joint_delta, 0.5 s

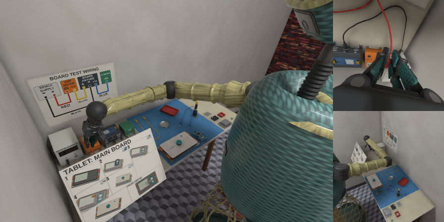R joints 69 29 108 98 54 89 -77, 837 -22 185, 37 2 -93, 59 76 26, 11. Torso joints 759. Base. Camera 327 486 853, 18 -79 -59, -97 -25 4

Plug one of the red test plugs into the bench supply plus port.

R486365463225572499357489 B500500500
